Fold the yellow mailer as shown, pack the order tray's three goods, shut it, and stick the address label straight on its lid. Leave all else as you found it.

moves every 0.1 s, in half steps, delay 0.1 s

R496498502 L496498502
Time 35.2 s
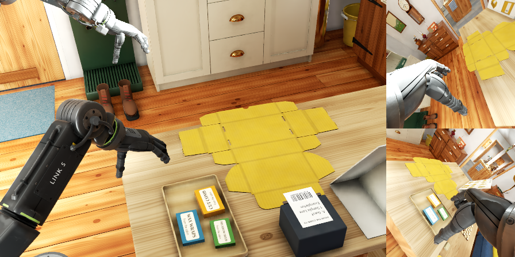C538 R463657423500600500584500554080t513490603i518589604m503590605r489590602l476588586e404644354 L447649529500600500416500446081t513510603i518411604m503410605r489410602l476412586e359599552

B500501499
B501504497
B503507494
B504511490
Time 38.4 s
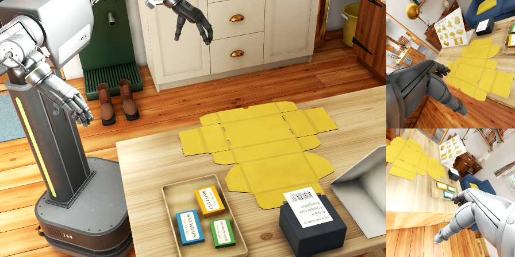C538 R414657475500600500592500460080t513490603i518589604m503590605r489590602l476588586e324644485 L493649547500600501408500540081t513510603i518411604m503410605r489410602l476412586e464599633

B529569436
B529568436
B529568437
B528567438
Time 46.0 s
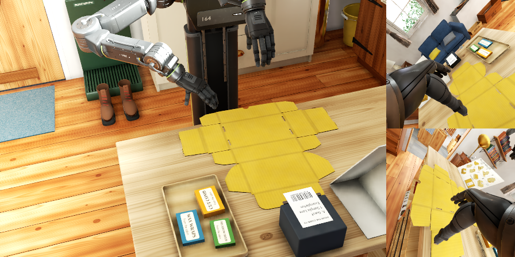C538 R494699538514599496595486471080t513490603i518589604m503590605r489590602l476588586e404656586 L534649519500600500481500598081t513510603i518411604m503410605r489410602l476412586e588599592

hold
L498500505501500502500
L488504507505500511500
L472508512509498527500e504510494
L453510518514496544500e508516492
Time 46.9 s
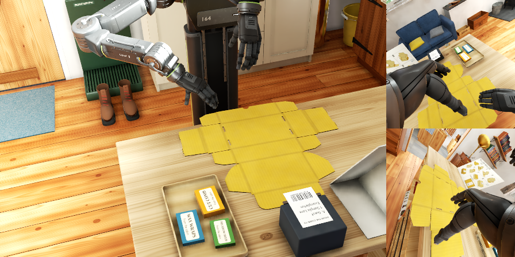C538 R494699538514599496595486471080t513490603i518589604m503590605r489590602l476588586e404656586 L516650525454587516481472594081t513510603i518411604m503410605r489410602l476412586e590603590

L392428527557466628500e529548486
L404402515568458638500e530554485
L428384498581452644500e532560484
L456380479594446645500e532568484
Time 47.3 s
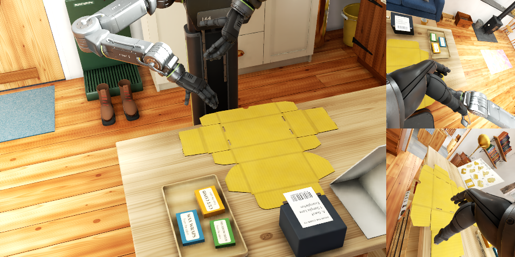C538 R494699538514599496595486471080t513490603i518589604m503590605r489590602l476588586e404656586 L497634528405523521499432573081t513510603i518411604m503410605r489410602l476412586e595610588

L489396459607440644500e533574486
L524426440618434639500e534580488
L557470419630430631500e534582492
L583524410641426620500
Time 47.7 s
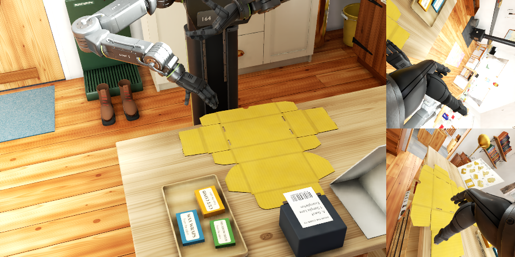C538 R494699538514599496595486471080t513490603i518589604m503590605r489590602l476588586e404656586 L498617517420447473546416528081t513510603i518411604m503410605r489410602l476412586e600622586

L599584412650426608500e530582498
L602636433656426594500e529580503
L596680465660430580500e529580507
L587706504661434566500e525576509
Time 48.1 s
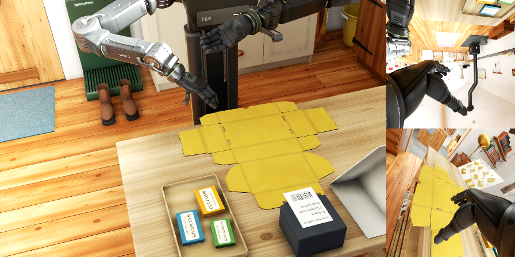C538 R494699538514599496595486471080t513490603i518589604m503590605r489590602l476588586e404656586 L514631503469463412582443496081t513510603i518411604m503410605r489410602l476412586e604632586

L580714540659438556500e525568513
L577704567657440552500e522562515
L577682583652438550500e526558521
L575652590642436548500e525552522
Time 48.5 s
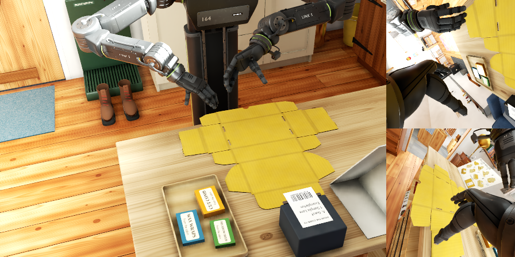C538 R494699538514599496595486471080t513490603i518589604m503590605r489590602l476588586e404656586 L531673510506556417599486497081t513510603i518411604m503410605r489410602l476412586e610646589

L569620590629438543500e523550523
L558588584614444538500e520542522
L544562577596454531500e514536518
L533542562577464523500e511528515
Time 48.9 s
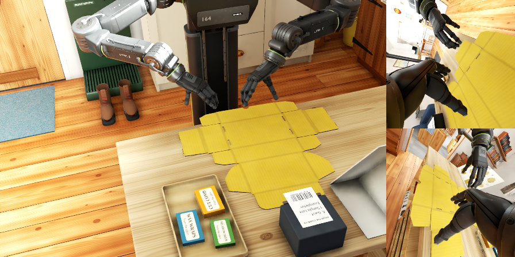C538 R494699538514599496595486471080t513490603i518589604m503590605r489590602l476588586e404656586 L541692526506597474596501527081t513510603i518411604m503410605r489410602l476412586e614654593

L522526547555474516500e507520510
L514512529533484510500
hold
hold
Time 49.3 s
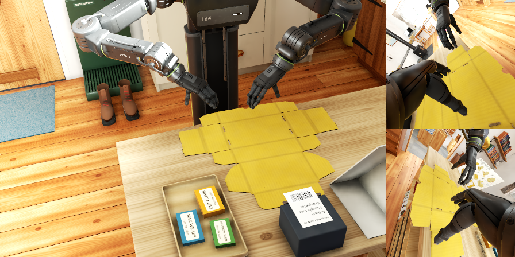C538 R494699538514599496595486471080t513490603i518589604m503590605r489590602l476588586e404656586 L544695533500600499592501538081t513510603i518411604m503410605r489410602l476412586e616656595

hold
L501500502502500499500
hold
hold
Rm500497500 L501498502
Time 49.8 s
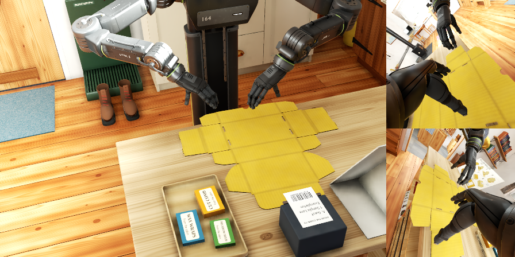C538 R494699538514599496595486471080t513490603i518589604m503590605r489590602l476588586e404656586 L544696533500600500592500538081t513510603i518411604m503410605r489410602l476412586e615656595

Ri498500500m500480498r500487501l500496502
Ri496500500m501457483r500463494l502476506
Ri496500500m502454463r502448471l505451493
Ri497500500m501472464r502461456l506451469
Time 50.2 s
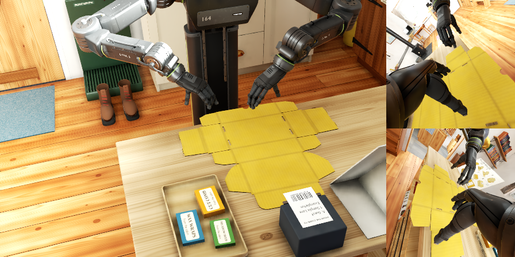C538 R494699538514599496595486471065t513490603i514589604m504546587r490550594l478559591e404656586 L544696533500600500592500538081t513510603i518411604m503410605r489410602l476412586e615656595

Rm501491479r502485465l504474462
Rm500498493r501497485l501495473
Rm500499495r500500497
Rt500501500i500499500r500499496l500500496 Lt500499500i500501500m500502500r500502500l500501501
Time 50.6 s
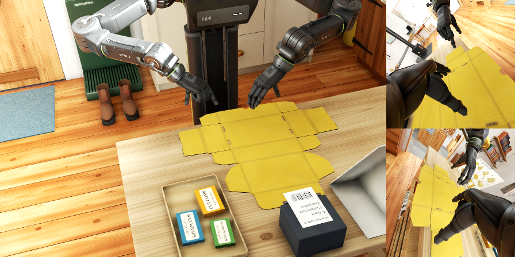C538 R494699538514599496595486471060t513489603i513589604m505537565r492534559l482533552e404656586 L544696533500600500592500538081t513510603i518411604m503410605r489410602l476412586e615656595

R501500502501502502500t500507501i500494501r500500496l500500498 Lt500493501i500507501m500507500r500507500l500505503
Rt500510499i500489496 L502498504t500488501i500512501m500512500r500512500l500509504
Rt500512494i500485489 Lt500486501i500514501m500512500r500512500l501509504
Rt500513487i500487487 Lt500493500i500504500m500503500r500506500l500505502
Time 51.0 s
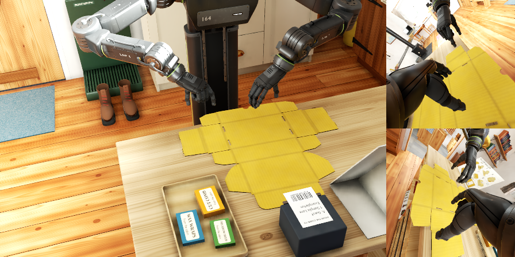C538 R494699538513599496594487470042t513500602i513575600m505537562r492534556l482533550e404656585 L544695533500600500592500538064t513499605i518423606m503422605r490422602l477421590e615656595

Rt500510488i501490491 Lt500485500i500507500m500504500r500506500l500505502
Rt500510492i501490497 Lt500498500i500502500m500504500r500503500
Rt500510497i500495499 Lt500489499i500505500r500503500
Rt500505499i500495500 Lt500504500i500500499m500503500
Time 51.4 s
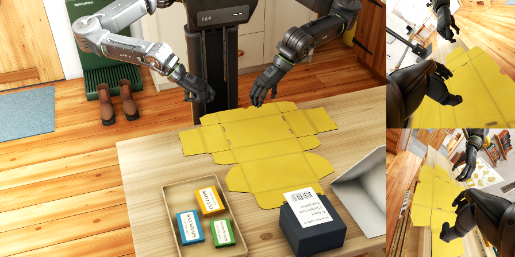C538 R494699538513599496594487470022t513514591i514562591m505537562r492534556l482533550e404656585 L544695533500600500592500538050t513490605i518428606m503426605r490427602l477425592e615656595

Rt500503500i500497500 Lt500504500
Li500499500
L500498504
Rt501502500
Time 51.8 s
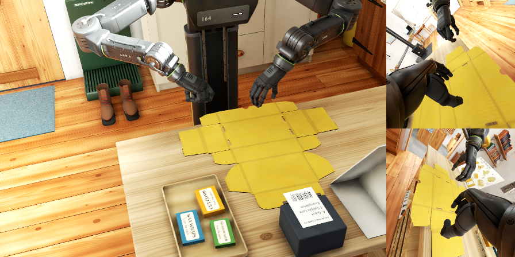C538 R494699538513599496594487470018t513517590i514559591m505537562r492534556l482533550e404656585 L544695533500600500592500538053t513493605i518428605m503428605r490427602l477426592e615656595

Rt501500500i500498500
Rt501506498i502492497m500500499r500500498l500500499 L502498504
Rt500501500i500499500m500500501r500501500l501500500
Ri500502501m500500501r500500501
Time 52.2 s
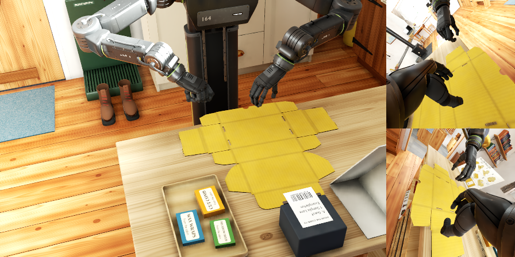C538 R494699538513599496594487470012t514521590i515555590m505536562r492534555l482533549e404656585 L544695533500600500592500539053t513493605i518428605m503428605r490427602l477426592e616656595

Rr500500501l500500501
R501512502 L501512502
R503546503 L499548503
R503582503 L498584501
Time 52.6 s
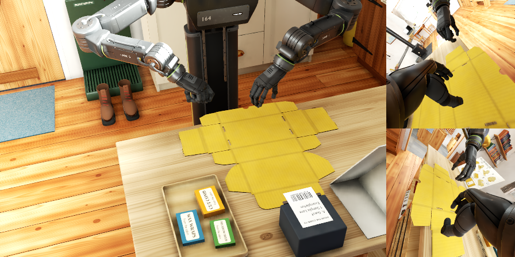C538 R494702538513599496594487470015t514519591i515558592m505536563r492534556l482533550e404657585 L544698533500600500592500538053t513493605i518428605m503428605r490427602l477426592e615658595

R505604502499498498500 L498602501
R505598502 L500600500
R504564505 L499582503
R502530506498500501500 L500564504
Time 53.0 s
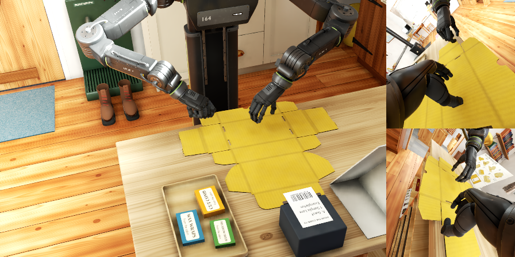C538 R495718538514599497595486471015t514519591i515558592m505537563r492534556l482533550e406663585 L543714533500600501592500538053t513493605i518428605m503428605r490427602l477426592e613666596

L500548504
L502536504
hold
hold
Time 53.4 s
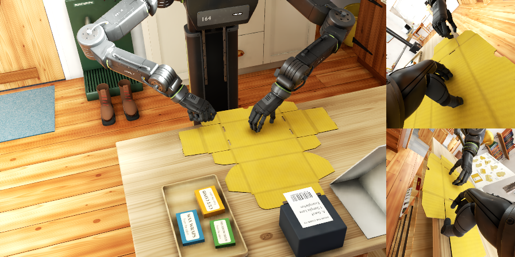C538 R495719538513599496595486471015t514519591i515558592m505537563r492534556l482533550e407664586 L543720533500600500592500538053t513494605i518428605m503428605r490427602l477426592e612669597

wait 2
Li500499500
R500498500
hold
R501498497 Lt500499500m500499501
hold
R502500499
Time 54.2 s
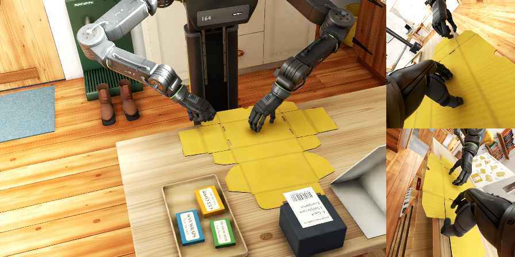C538 R495719538513599496595486471015t514519591i515558592m505537563r492534556l482533550e407664585 L543720533500600500592500538053t513494605i518428605m503428605r490427602l477426592e612669597

hold
hold
R501510502 L501512502
R501520502 L501514502
R503526501
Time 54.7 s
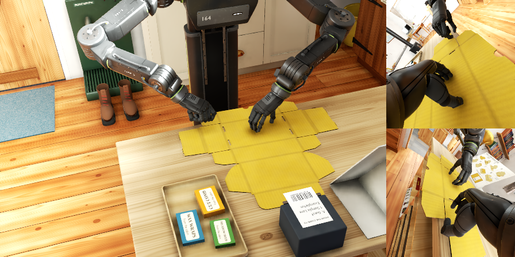C538 R495720538513599496595486471015t514519591i515558592m505537563r492534556l482533550e407664585 L543720533500600500592500538053t513494604i518428605m504428605r490427602l477426592e612669597

R503528501
R509520501 Lm499498501
R517510504 Li500498500
R521504504
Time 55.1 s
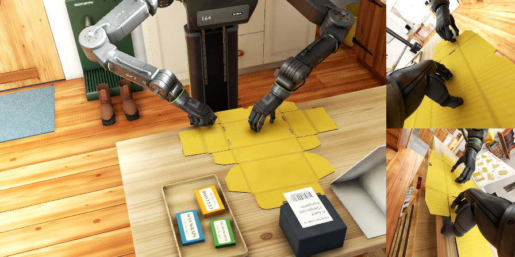C538 R496724538514599496595486471015t514519590i515558592m505537563r492534556l482533550e408666585 L543720533500600500592500538053t513494604i517429605m503429605r490427602l477426592e612669597

R522502506 Lt500498500
R517494504t501501500e507496491 Li501498500
R514484503
R514476503 Lt500496500i501497500m500496501
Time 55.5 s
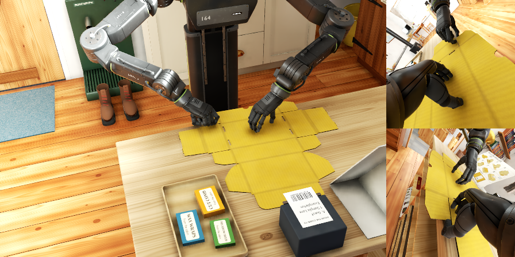C538 R498723539513599496595486471017t512517592i515558592m505537563r492534556l482533550e409666584 L543720533500600500592500538053t512495604i517429605m503430605r490427602l477426592e612669597

R514470503t503504498 L503514503m500496502
R515466504 Li500497501m500495502
R519464503t503505498
R524464505t504506497 Lt501495501
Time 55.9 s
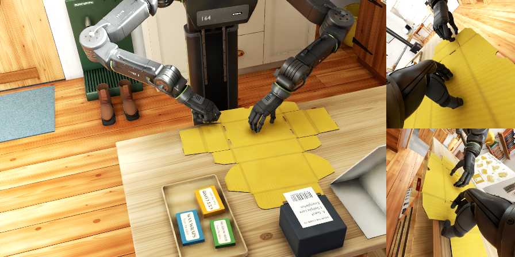C538 R499718539513599496595486471018t512517592i515558592m505537563r492534556l482533550e409664583 L543720533499600500592501538053t512494604i518428606m503429605r490427602l477426592e612669597

R528464505 Li500497500
R538466508500502496500t504507497 L502516504501500497500m500495501
R547470508499504494500t504506498
R556484509498512490500 Lt501497500i500496499m500497500
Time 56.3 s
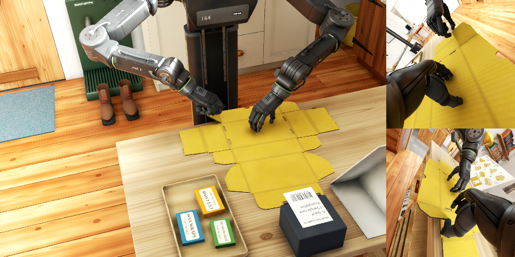C538 R503712540514599496594485470015t514520588i515558592m505537563r492534556l482533550e411664581 L543720533500600499592500539053t512493605i518427606m503429605r490427602l477426592e612669597

R560500509495518489500t503504501 Lt501491500i500501500m500501500
R563516510495524487500t502502503 Lt501484499i499507500m500504500
R563526510495526489500t500498505 Lt502482498i499509500m501505500
R560528509496526491500t499497504 Lt502483498i500508500m501504500
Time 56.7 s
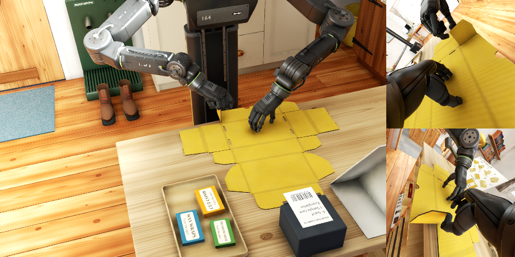C538 R513712541519598492590479461010t517525588i515558592m505537563r492534556l482533550e415670579 L543720533500600499592500539052t512492605i518426606m503429605r490427602l477426592e612669597

R556530509496526495500t498497502 Lt501488499
R546540506497526497500t498497501 Lt501496500m500499500
R537546506499524498500t499497501 L503514503t500502500i500504500
R523536503499518498500 Lt500504500i500503500m500498500
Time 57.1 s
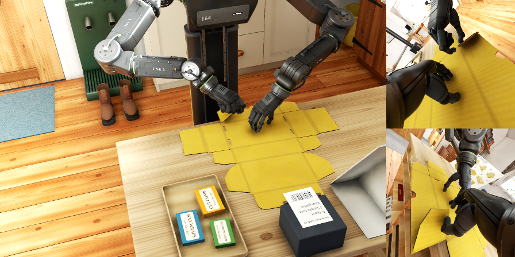C538 R522717542520597488583476449014t515521591i515558592m505537563r492534556l482533550e422680580 L543720533500600499592500539041t513483604i518428605m504431605r490427602l477426592e612669597

R512522503t499499500 Lt500506501
Lt500506501i500502500
R500500500498498501500t500499500 Lt500507501i500501500m500498500
R484474498500488500500
